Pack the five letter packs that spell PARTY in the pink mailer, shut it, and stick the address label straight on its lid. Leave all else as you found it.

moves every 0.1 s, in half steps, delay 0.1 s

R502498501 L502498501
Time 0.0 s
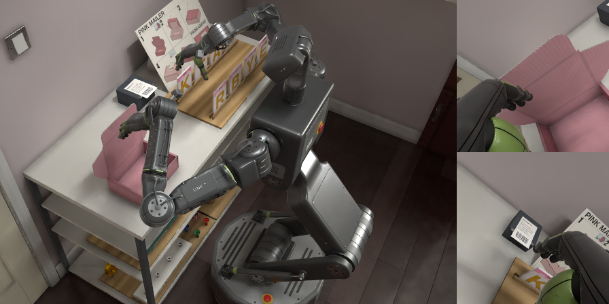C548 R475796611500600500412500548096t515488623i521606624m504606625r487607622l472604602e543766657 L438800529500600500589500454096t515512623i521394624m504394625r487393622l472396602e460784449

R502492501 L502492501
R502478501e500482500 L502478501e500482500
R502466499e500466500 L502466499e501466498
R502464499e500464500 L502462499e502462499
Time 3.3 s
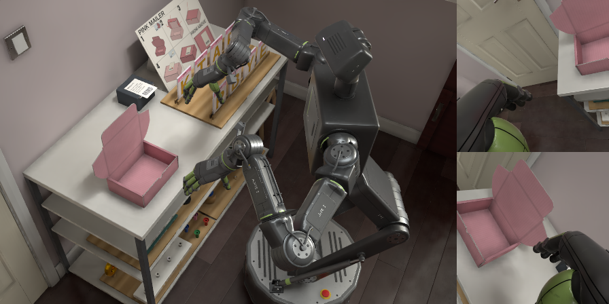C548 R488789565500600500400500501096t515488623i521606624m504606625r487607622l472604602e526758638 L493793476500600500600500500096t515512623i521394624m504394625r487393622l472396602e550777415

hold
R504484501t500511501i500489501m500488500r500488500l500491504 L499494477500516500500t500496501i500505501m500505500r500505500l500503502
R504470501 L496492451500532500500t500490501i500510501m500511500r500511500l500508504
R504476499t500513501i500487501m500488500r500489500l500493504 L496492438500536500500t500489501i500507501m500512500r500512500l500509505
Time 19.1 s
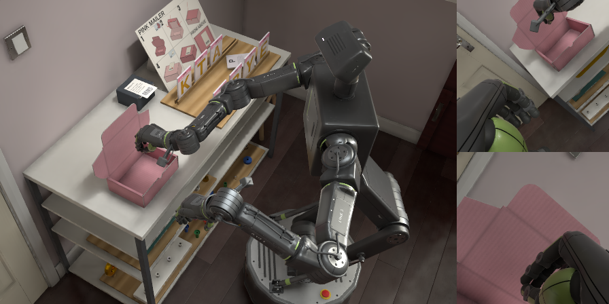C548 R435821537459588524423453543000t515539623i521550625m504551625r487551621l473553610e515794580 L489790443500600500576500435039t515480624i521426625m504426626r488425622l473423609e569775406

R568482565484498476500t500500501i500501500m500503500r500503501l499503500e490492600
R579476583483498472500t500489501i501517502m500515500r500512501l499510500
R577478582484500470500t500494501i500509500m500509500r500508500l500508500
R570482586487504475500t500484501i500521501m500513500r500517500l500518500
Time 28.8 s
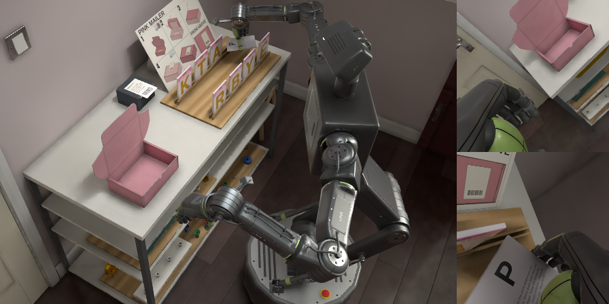C548 R522830715519598495492507599096t514487622i521599626m504596625r488596622l473594608e589770672 L489790444500600500576500435039t515480624i521426625m504426626r488425622l473423609e569775406

R497412489498494499500
R488432463499484502500
R481456433499474502500
R474478415498466501500
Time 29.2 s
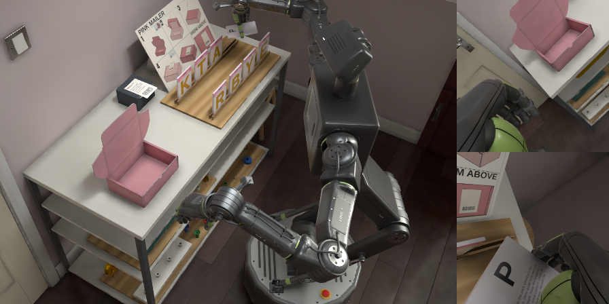C548 R520814709518598496484507598095t515487622i521598626m504596625r488596622l473594608e591768672 L489790444500600500576500435039t515480624i521426625m504426626r488425622l473423609e569775406

R470492407495464503500
R470500405495462503500
R470500405497462503500t499505501r500496501
R469500403497462503500
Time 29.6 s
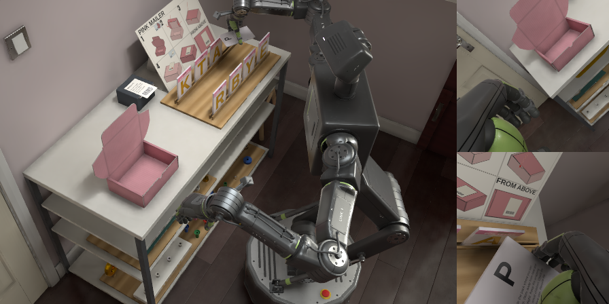C548 R514813689518598498457509590095t515487622i521598626m504596625r488596622l473594608e593768672 L489790444500600500576500435039t515480624i521426625m504426626r488425622l473423609e569775406

R468500405497462503500
R470500405498462501500
R470500405496462501500r501498500
R470500405495462503500
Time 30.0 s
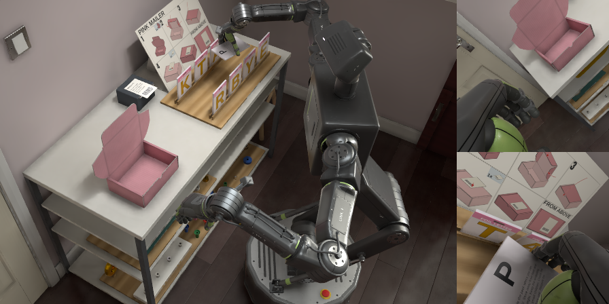C548 R507813668516599502433510574095t515487622i520598626m504596625r487596622l473594608e589769672 L489790444500600500576500435039t515480624i521426625m504426626r488425622l473423609e569775406

R470498407497462503500
R470498407497462503500e463508497
R470500405497462503500e457504495 Le503494497
R470500405497462503500e454502494 Le503496497
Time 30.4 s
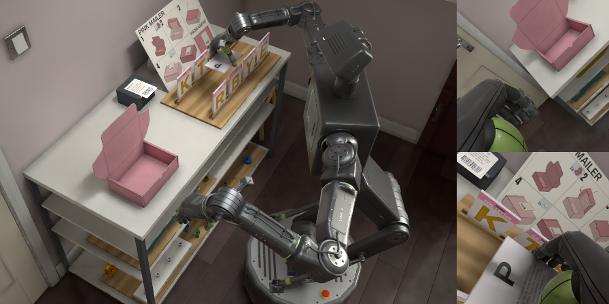C548 R500813647513599504415510551095t515487622i520598626m504596625r488596622l473594608e580771671 L489790443500600500576500435039t515480624i521426625m504426626r488425622l473423609e570774406

R470498405497462503500
R470498407495462503500
R470500407495462503500
R472500408497462503500
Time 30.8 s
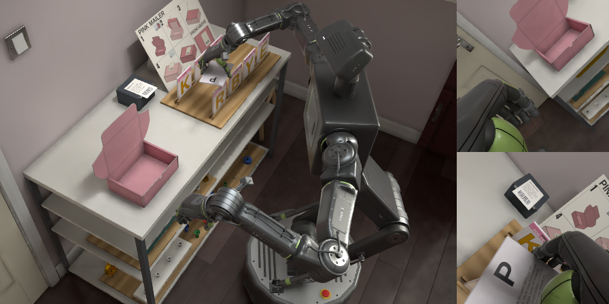C548 R494814627510599505404509525095t515487622i520598626m504596625r488596622l473594608e568773669 L489790443500600500576500435039t515480624i521426625m504426626r488425622l473423609e570774406

R472498406497462503500e437506479
R470500407497462503500e438502477
R467500408497462503500
R467504408497462503500
